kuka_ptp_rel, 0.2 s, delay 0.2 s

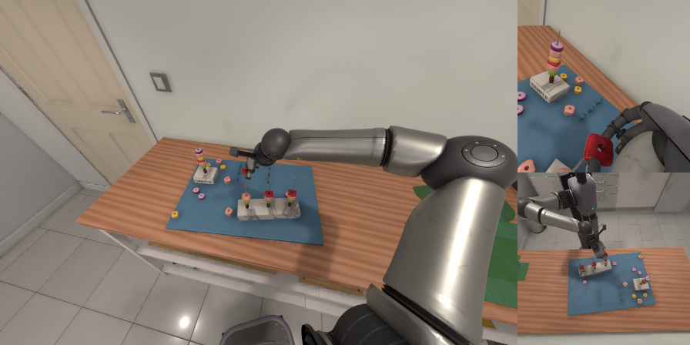R joints 133 46 52 113 88 48 -94, 518 -70 235, -3 38 -92, 98 -19 -11, 15, tips 14 20 91, 15 57 92, 6 38 53, -8 36 47. Torso joints 821. Base. Camera 129 -20 635, 68 -16 -72, -23 -97 0

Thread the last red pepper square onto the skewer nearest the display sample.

PTP_REL {A1 -0.02, A2 -0.17, A3 0.03, A4 0.02, A5 -0.07, A6 -0.01, A7 0.23}
GRIP(0.5)
